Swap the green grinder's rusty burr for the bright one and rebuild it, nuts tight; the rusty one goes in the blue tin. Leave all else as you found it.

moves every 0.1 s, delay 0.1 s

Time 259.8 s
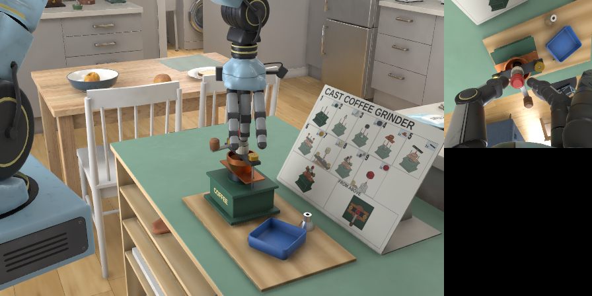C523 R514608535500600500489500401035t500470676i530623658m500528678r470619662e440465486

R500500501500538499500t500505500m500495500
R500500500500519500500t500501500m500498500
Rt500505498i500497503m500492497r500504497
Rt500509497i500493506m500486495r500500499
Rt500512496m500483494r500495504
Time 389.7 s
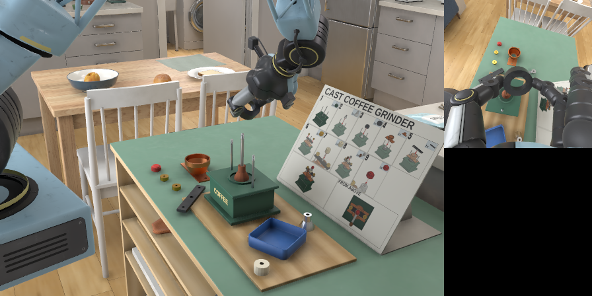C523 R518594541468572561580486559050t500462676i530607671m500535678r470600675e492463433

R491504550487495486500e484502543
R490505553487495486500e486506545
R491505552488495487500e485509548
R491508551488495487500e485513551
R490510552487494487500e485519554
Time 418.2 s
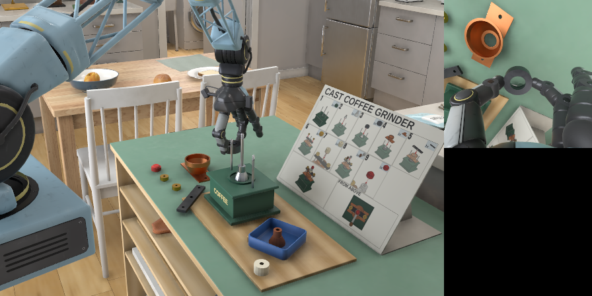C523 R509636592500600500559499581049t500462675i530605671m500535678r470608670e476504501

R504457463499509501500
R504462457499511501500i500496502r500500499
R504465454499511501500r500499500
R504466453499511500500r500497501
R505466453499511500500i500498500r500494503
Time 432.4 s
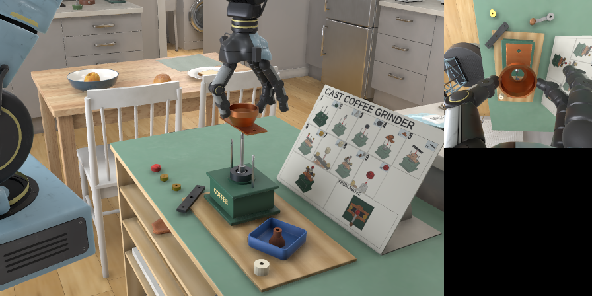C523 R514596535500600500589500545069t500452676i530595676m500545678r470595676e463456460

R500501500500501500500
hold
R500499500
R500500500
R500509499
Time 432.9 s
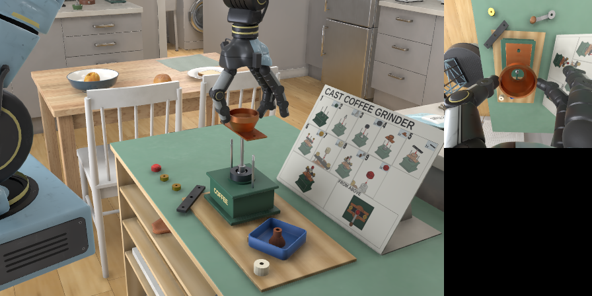C523 R514597535500600500590500544069t500452676i530595676m500545678r470595676e463457461

R500518499
R499522499
R499518499500501499500
R499511498
hold
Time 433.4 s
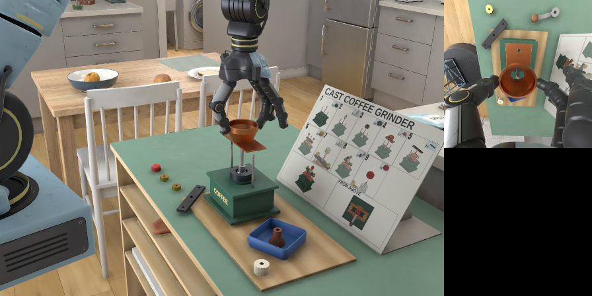C523 R514606535501600500590500543069t500452676i530595676m500545678r470595676e465460465

hold
hold
R500499500
R500501500
R500503500
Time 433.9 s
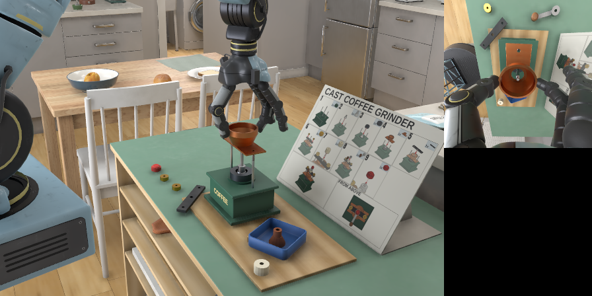C523 R514606535501600500590499543069t500452676i530595676m500545678r470595676e465460465

R500504500
R500505500
R500505499
R500505499
R500505500
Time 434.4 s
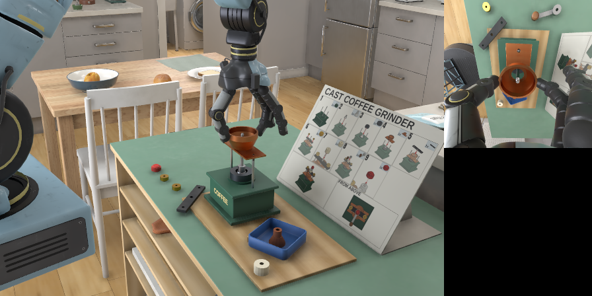C523 R514609535501600500590499543069t500452676i530595676m500545678r470595676e466461466

R500505500
R500505500
R500504500501500500500
R500504500
R500503499
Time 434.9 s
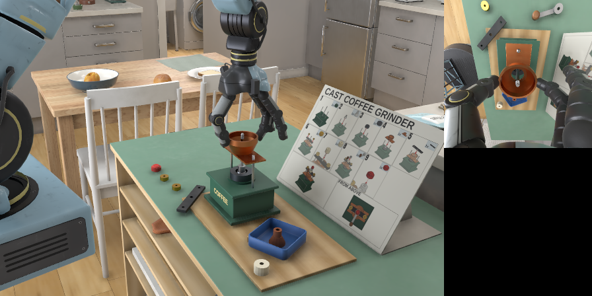C523 R514612535501600501590499543069t500452676i530595676m500545678r470595676e467462467

hold
hold
hold
R500507500e506504501
R500515500
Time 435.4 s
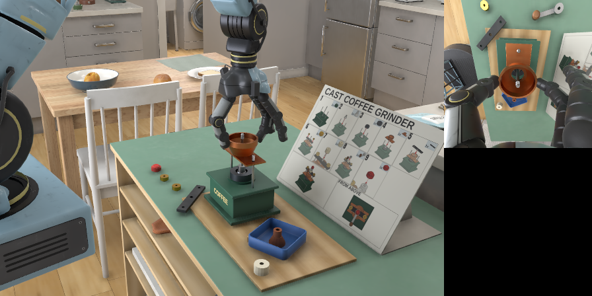C523 R514614535501600501590499543069t500452676i530595676m500545678r470595676e468463467

R500522500
R499523500t500520496m500470493
R499519500t500507499m500490499
R500513499t500499500m500500501
R500505499m500501500
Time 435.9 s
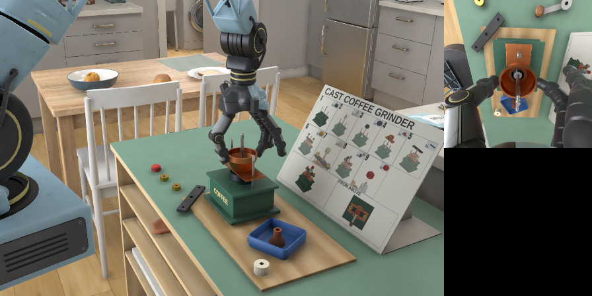C523 R514624535501600501590499543072t500451676i530595676m500546678r470595676e472468471

R500501499500499500500t500499500
R500500500t500499500m500500499
R500500500500500500500t500497501m500502500
Rt500488501i500510495m500508500r500510495
Rt500483501i500519490m500513500r500519489
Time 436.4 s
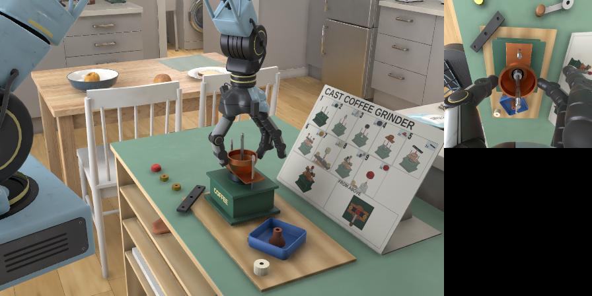C523 R514624535501600501590499544079t500447676i530596676m500549678r470596676e472468471

Rt500485500i500520488m500512500r500520488
Ri500516489m500507500r500519487
Rt500496499i500510492r500513490
Rt500499499i500510492r500508494
Rt500501499r500505496
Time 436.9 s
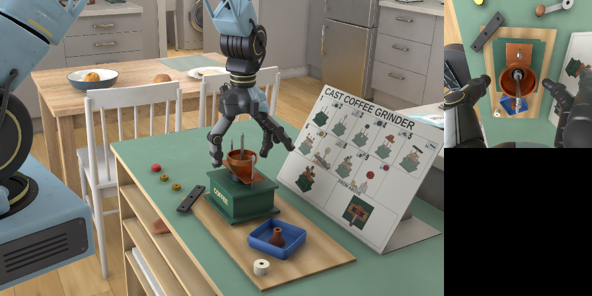C523 R514624535501600501590499544105t500432676i530620661m500560678r470621659e472468471

R500494500t500495500m500506500r500503498
R499483500t500495500
R495470501500497500500t500497500i500501499
R488461503500492500500
R481466506500486500500t500499500m500503500
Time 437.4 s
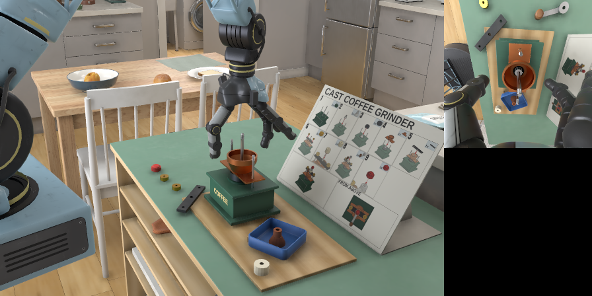C523 R512614535501600501588499548113t500430676i530624657m500566678r470625657e468463467

R475481508499482501500t500496500m500506500
R473496508499481501500t500492500m500509500
R472504509499480501500t500489500m500511500
R471506508500480500500t500488500m500511500
R470507508500480500500t500489500m500511500
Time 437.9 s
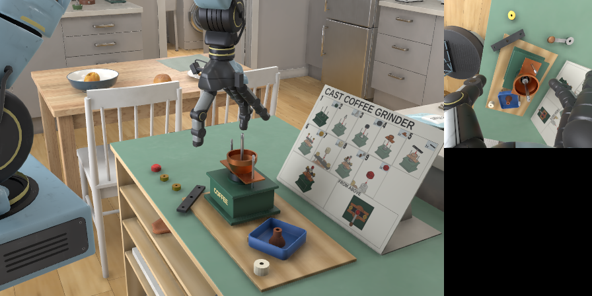C523 R499610539500600500567499574135t500420676i530625657m500578679r470625657e464460465

R471508508500480500500t500492500m500509500
R471510509500480501500t500495500
R473519508499481501500m500502500
R476534507499483500500
R481548505500487500500
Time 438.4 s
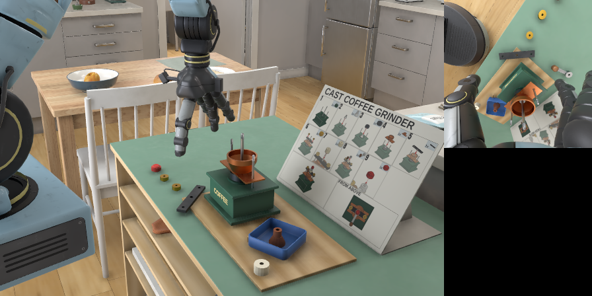C523 R485619543500600499538501592153t500411676i530625657m500587678r470625657e464463471

R489555503501493500500
R496556500
R499554499
R500545499500500500500
R500532499
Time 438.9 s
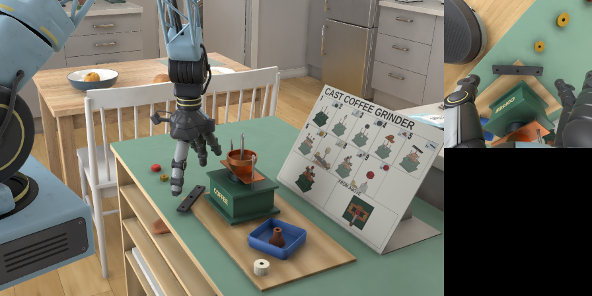C523 R482646544500600499532501595153t500411676i530625657m500587678r470625657e469478486

R500519499
R500508500
hold
hold
hold
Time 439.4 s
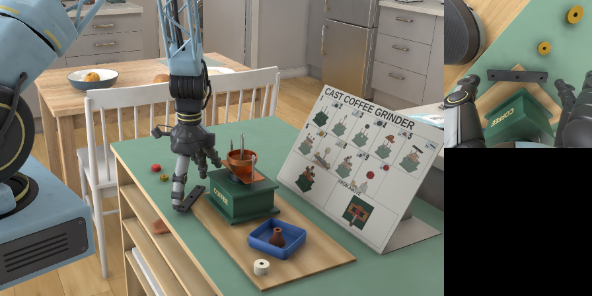C523 R482651544500600500532500595153t500411676i530625657m500587678r470625657e469482489

R500507499t500501500m500499500
R500514499t500505500m500496500
R500518499
R500515500m500496500
R500509499t500503500m500496500
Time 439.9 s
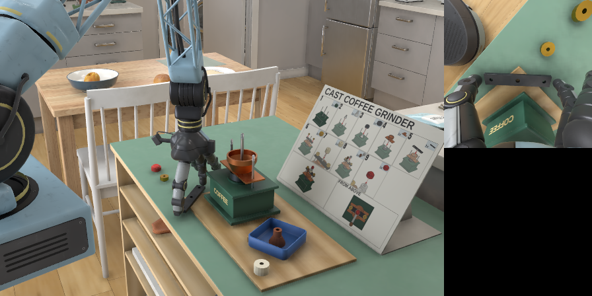C523 R482657544500600499532500595144t500416676i530625657m500583679r470625657e470486492

hold
R500500500t500503499m500497499
Rt500503499m500496499
Rt500501500m500501500
Rt500507502i500497503m500486503r500498501
Rt500518504i500493506m500470504r500495504
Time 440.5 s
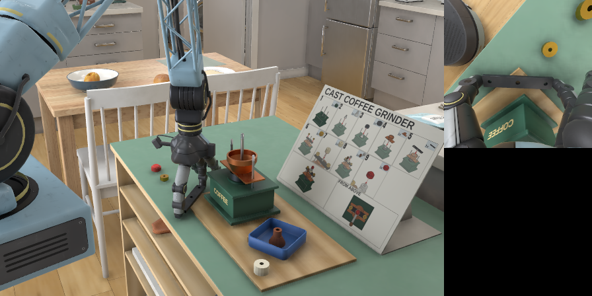C523 R482658544500600500532500595137t500418676i530625657m500579678r470624658e470486493

Rt500527504i500493506m500456502r500493506
Rt500526504i500492506m500459502r500492506
Rt500528503i500492506m500457501r500492506
Ri500492506r500492506
R500501500i500492505r500492505
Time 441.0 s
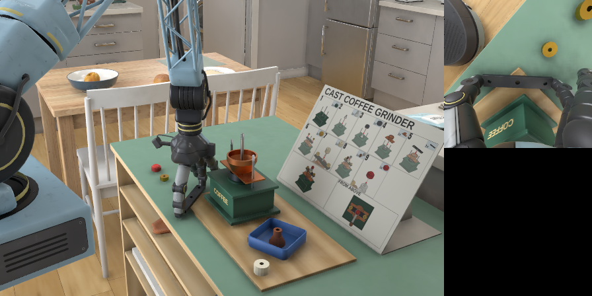C523 R482658544500600500532500595133t500420676i530613666m500577679r470613666e470486493

Ri500492505r500492505
Ri500492505r500492505
Ri500492505r500492505
Ri500493504r500492505
hold
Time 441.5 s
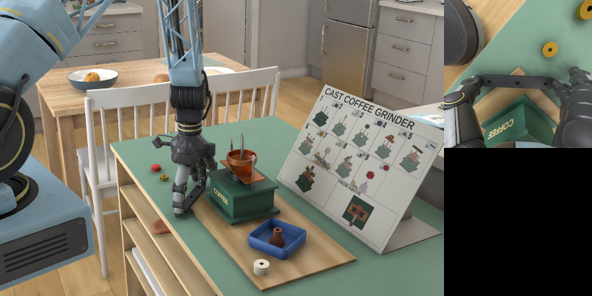C523 R482658544500600500532500595133t500420676i530601674m500577679r470601674e470486493

R500495500
R499485500
R500472500i500498501
R500459500
R503451499500498500500
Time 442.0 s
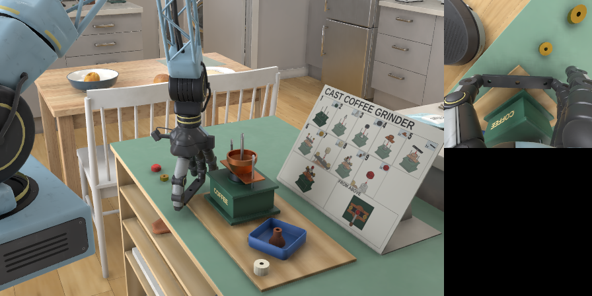C523 R482648544500600500532500595133t500420676i530598675m500576679r470598675e468479487

R506447499500496500500e501469466
R512447497500492501500e505472464
R518450495500488501500e507476464
R523456494499485501500e509481467
R526463493499483500500e512487470
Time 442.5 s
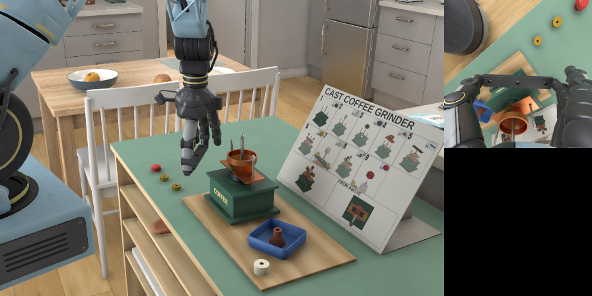C523 R488623542500600500516500599133t500420676i530598676m500577679r470598675e470466470

R527469494499482500500
R527472493500482500500
R527472493500482501500
R527471492500482501500
R527472493500482500500
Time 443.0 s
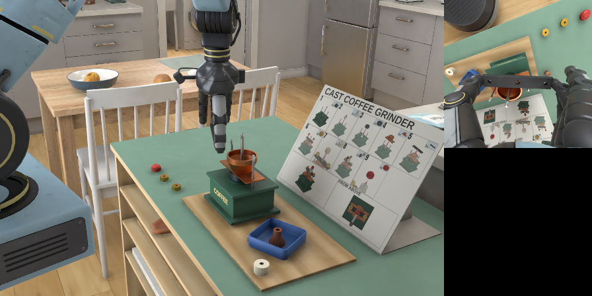C523 R502608538500600500484500599133t500420676i530598676m500577679r470598675e476462457

R526472493500482500500
R525480494500483500500
R523494494499485500500
R516508496499489500500
R508515498500494500500
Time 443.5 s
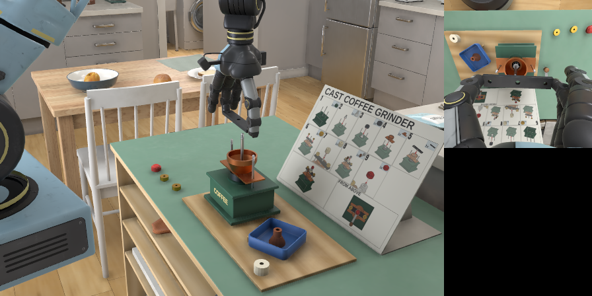C523 R513602535500600500457500590133t500420676i530598676m500577679r470598675e481462451

R502513499
R500507499
hold
hold
hold
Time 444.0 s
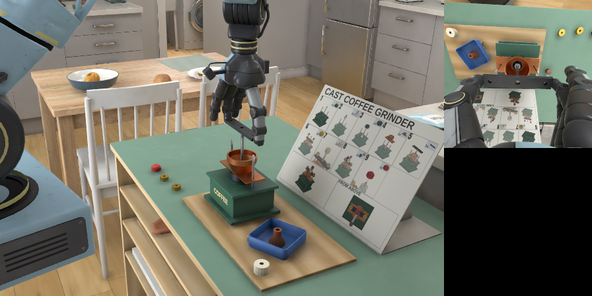C523 R514605535500600500456500590133t500420676i530598676m500577679r470598675e483464451

hold
R500501499500500498500
R499502498501500497500
R499504499
R500504500
R500506500
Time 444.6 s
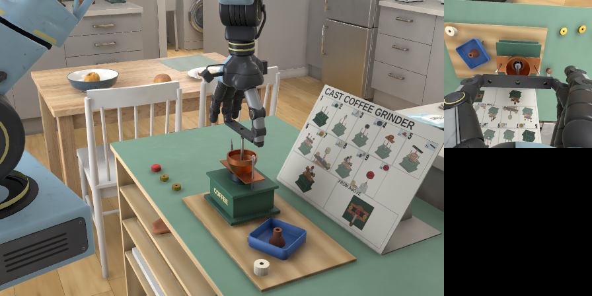C523 R514607535502600501456500590133t500420676i530598676m500577679r470598675e482463452

R500505500
R499505499
R500505499
R500506500
R500505500
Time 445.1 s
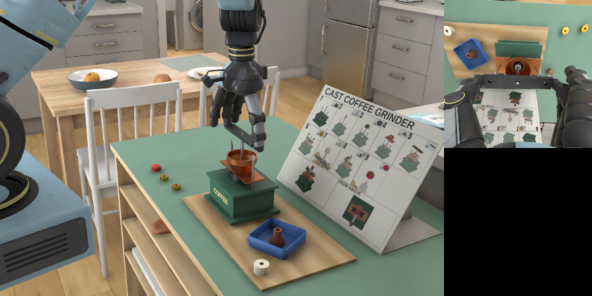C523 R514610535502600501456500590133t500420676i530598676m500577679r470598675e483464453

R500505500
R500505499
R499505500
R499505500
R499505500
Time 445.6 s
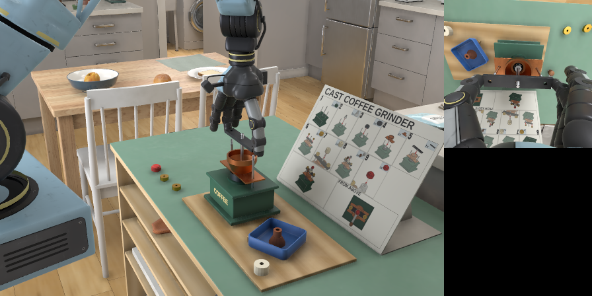C523 R514613535502600501456500590133t500420676i530598676m500577679r470598675e484466455

R500505499
R500505499
R500505500
R499505500
R499505500
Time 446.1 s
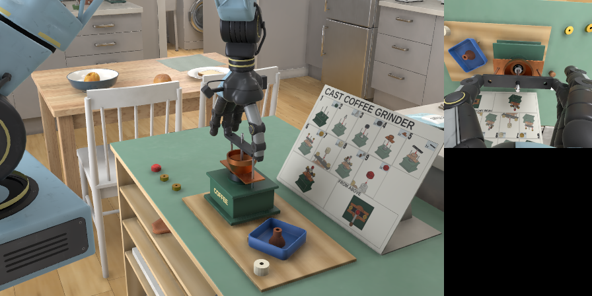C523 R514616535502600501456500590133t500420676i530598676m500577679r470598675e485467456

R500505499
R500505499
R500506500
R500505500
R500505500
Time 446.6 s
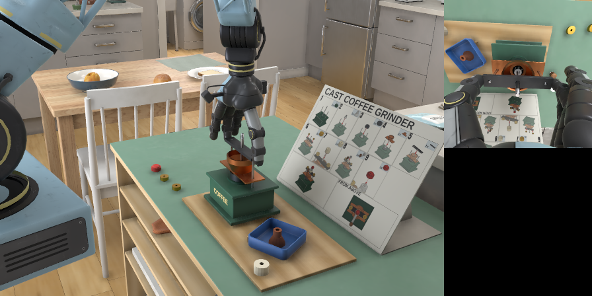C523 R514619535502600501456500590133t500420676i530598676m500577679r470598675e486469457

R500505499
R500505499
R500505500
hold
hold
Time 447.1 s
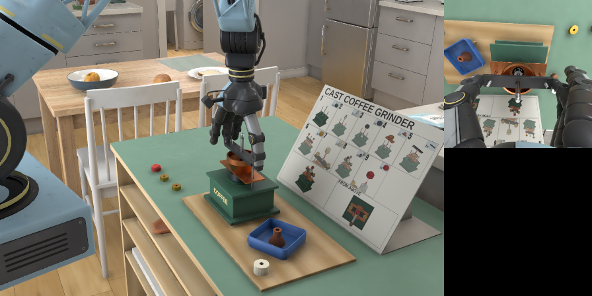C523 R514621535502600501456500590133t500420676i530598676m500577679r470598675e486470458

hold
R499501500t500521503m500468502
Rt500507502m500489502
Rt500499500m500501500
hold
Rm500501500
R500500500t500500501
Rt500498501m500502501
Rt500493500i500509495m500508500r500509495
Rt500489499i500516491m500511500r500515491
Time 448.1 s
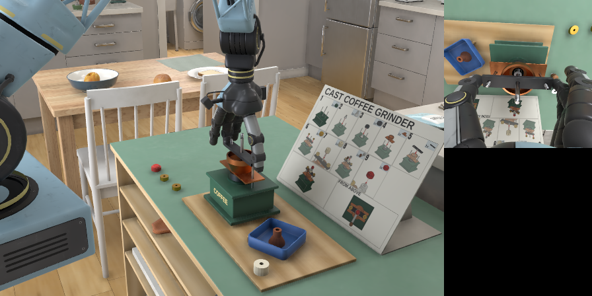C523 R514622535502600501456500590144t500415677i530599675m500582679r470599675e486470458

Rt500492499i500520487r500516490
Rt500496500i500517487r500514490
R500496500i500510491r500512491
R500490500i500509492r500510492
R500484500i500508493
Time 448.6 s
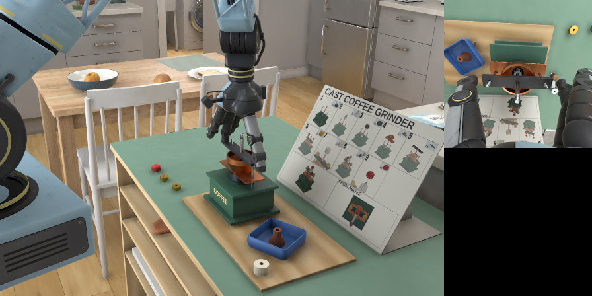C523 R513620535502600501456500590153t500407676i530617664m500591678r470621660e486469458

R500481499r500503497
R500482500i500506494
R498483501500501500500i500503497r500501499
R496483503500502500500i500503497r500504496
R494483503499502500500i500503497
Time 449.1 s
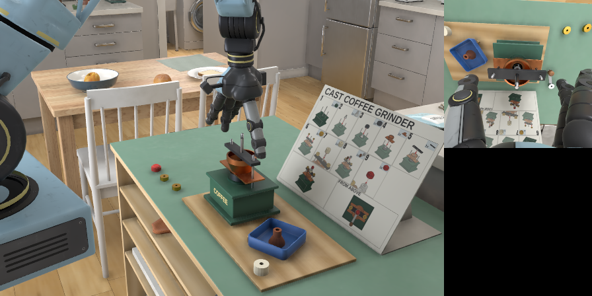C523 R513611535503600501457500590153t500407676i530618663m500591678r470622660e482464454

R491487505499503500500t500503500i500507494m500496500r500503497
R488492507500504500500t500507500i500507494m500493500
R486498509500505501500t500510500m500490500
R485503509500505501500t500510499m500490499
R486507509500505501500t500509499m500490499
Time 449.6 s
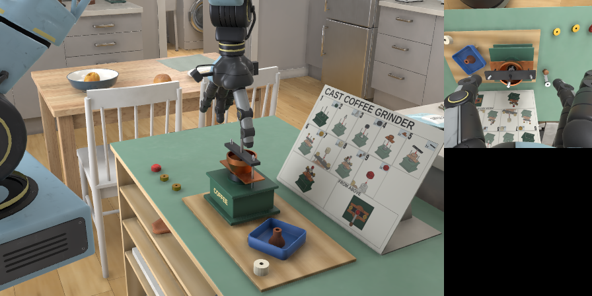C523 R507608539502600500464500593140t500417677i530624657m500580679r470621660e478463456

R487509508500504500500t500508499m500490499
R487510507500504500500t500507500m500490500
R488511507500504500500t500507500m500489500
R488511507500504500500t500507500m500489500
R488510507500504500500t500507500m500488500
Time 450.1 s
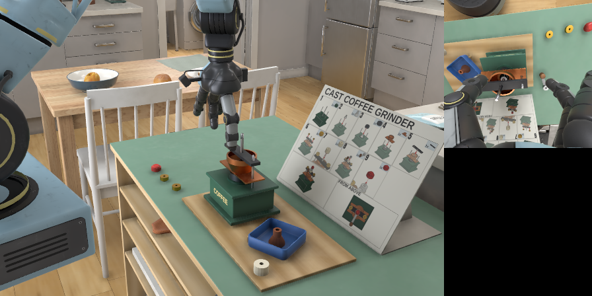C523 R501613543502600500471500596113t500428676i530625657m500564678r470621660e477465462

R488511507500504500500t500507499m500488500
R488511507500504500500t500508499m500488500
R488511507501504500500t500508499m500488500
R488511507501504500500t500509500m500488500
R488511507500504501500t500509500m500488500
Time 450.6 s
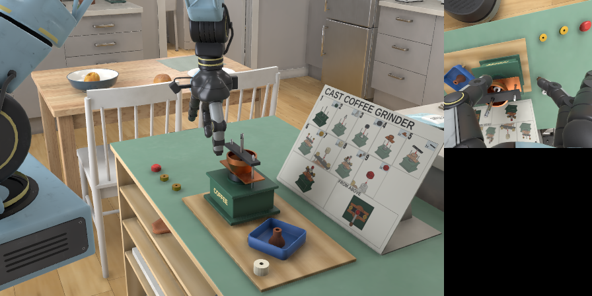C523 R494619547502600500478500598085t500438676i530625657m500546678r470621660e475467468

R488511507500504501500t500510500m500488500
R489511507500504500500t500510500m500488500
R488511507500504500500t500510500m500488500
R488511507500504500500t500511500m500495500
R488511507500504500500t500511500m500496500
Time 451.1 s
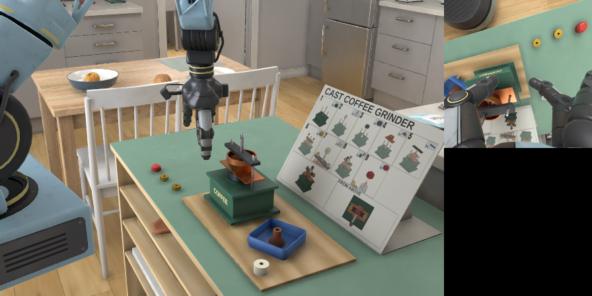C523 R488624550501600500485500599055t500452676i530625657m500530678r470621660e473471474

R488511506500504500500t500512500m500498500e498506510
R488511507500504500500t500512500
R488511507501504500500t500512500
R488510507501504500500t500504499i500499501m500491498r500502498
R487511507500504500500t500501500i500500499m500499500r500503497
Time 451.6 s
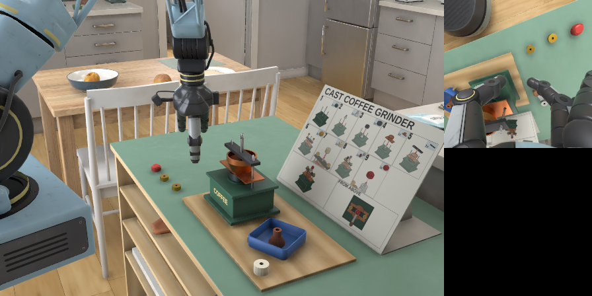C523 R482630554501600500492500600037t500467676i530625657m500527678r470621660e471474479

R488511507500504500500t500502500m500501500
R488511508500504500500t500504500i500500499m500498500
R489510507500504500500t500511497i500499501m500485495r500501499
R489511507500504501500t500501500i500504496m500502500r500504496
R489513507500503501500t500500501i500503497r500503497
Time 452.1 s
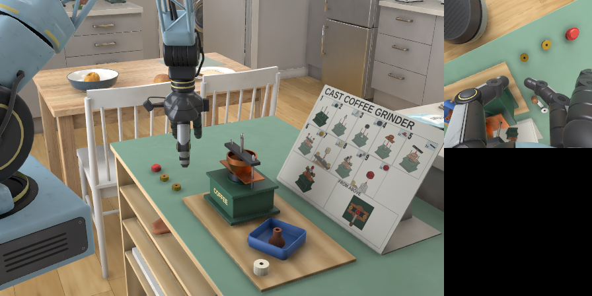C523 R476636558500600500500500600022t500473674i530619662m500518675r470619662e468477486

R489513506501503500500i500505496r500503497
R490513505501503500500
R491514504500503500500m500502501r500506494
R494516504500503500500i500505496r500507494
R494517504
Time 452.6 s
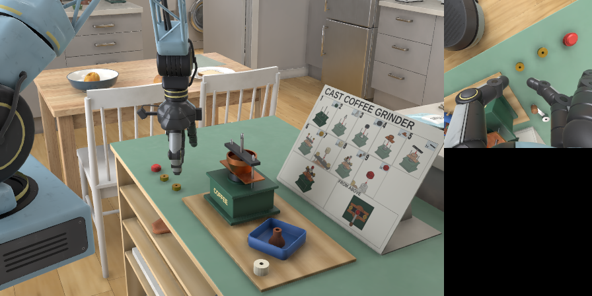C523 R472643560500600500505500600036t500470676i530622659m500528678r470619662e466482491

R495516502500501500500r500503497
R497517501500501500500i500501499r500503497
R499516501
R499512501r500503497
R500506500r500505496
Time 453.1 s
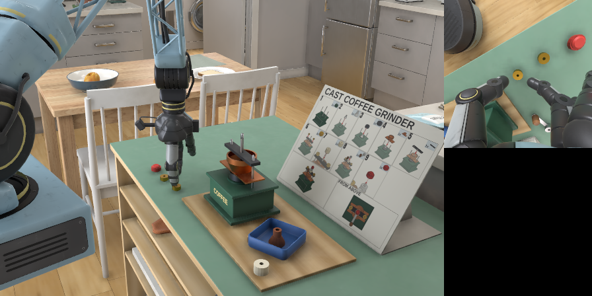C523 R470651561500600500507500600036t500470676i530625657m500529678r470621660e466487496

hold
hold
Rr500501499
R500501500
R500507499
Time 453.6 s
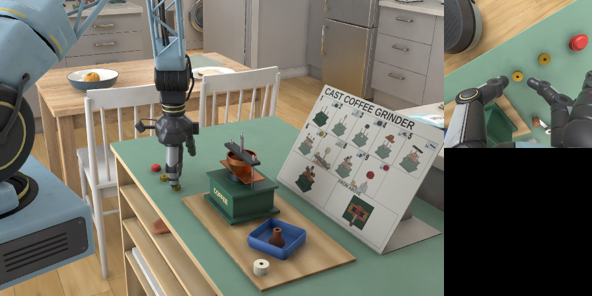C523 R470651561500600500506500600036t500470676i530625657m500529678r470625657e466488496

R499513499t500502500m500498500
R499516500t500506500m500495500
R500515500m500495500
Rt500506500m500495500
R500503499t500506500m500495500
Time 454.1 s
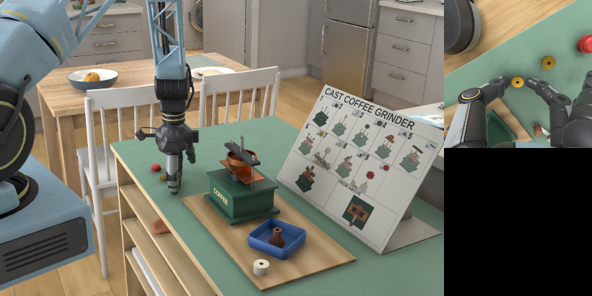C523 R470657561500600500506500600026t500475676i530625657m500524678r470625657e466492499

R500502500t500505500m500495500
Rt500505500m500495500
Rt500502499m500498499
Rt500505498i500497502m500493497r500498502
Rt500509497i500493506m500487495r500494505
Rt500511496i500493506m500484494r500493506
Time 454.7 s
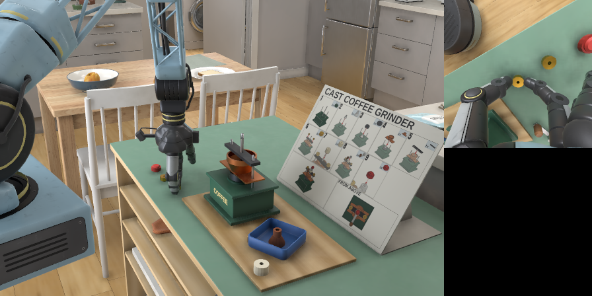C523 R470657561500600499506501600020t500477676i530623658m500520678r470624658e466492499

Rt500511496i500492506r500492506
Ri500492506r500492506
Ri500492506r500492506
Ri500492505r500492505
Ri500492505r500492505
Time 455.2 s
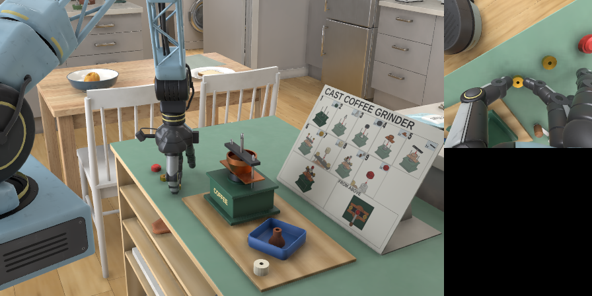C523 R470658561500600499506501600018t500478675i530612667m500519677r470612667e466492499

R500496500i500492505r500492505
R500486500i500492505r500492505
R502472499i500492504r500492504
R504459497
R509453493500501500500
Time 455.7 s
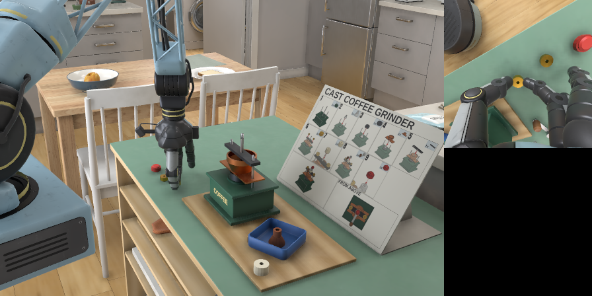C523 R471650561500600500506500600018t500478675i530599674m500519677r470600674e465485494

R515451489i500496501r500496502
R522454483
R528458478500501501500
R532463476500502501500
R535466474499503500500
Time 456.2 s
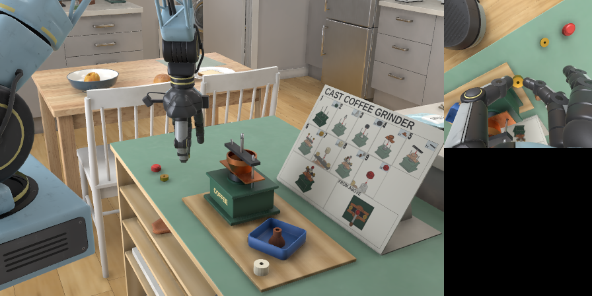C523 R480627553500600501508499600018t500478675i530594676m500519677r470595676e468470477

R536467473499502500500e511481465
R535467472499502500500
R536467471
R535468473500502501500
R536468473
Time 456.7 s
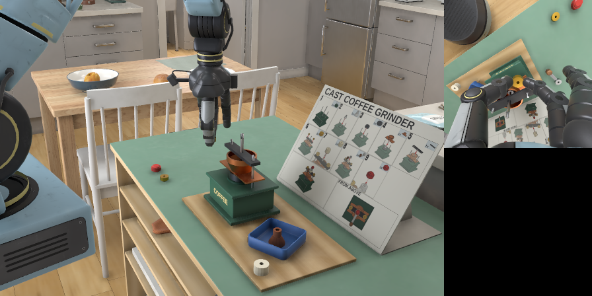C523 R498611539500600500511500599018t500478675i530594676m500519677r470595677e471460460

R537468472499502500500
R537475472499502500500
R536488472499502500500
R532507476500502500500
R520526484
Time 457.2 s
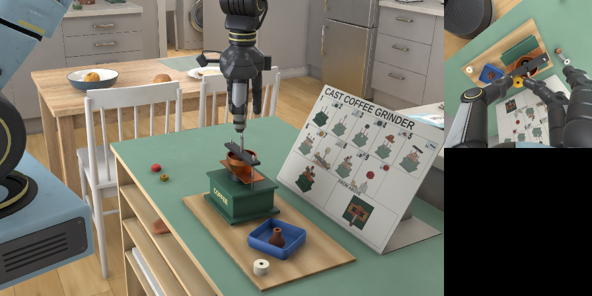C523 R516600525500600500514500599018t500478675i530594676m500519677r470595677e474456448

R508534493
R502529498
R500517500
R499507500
hold
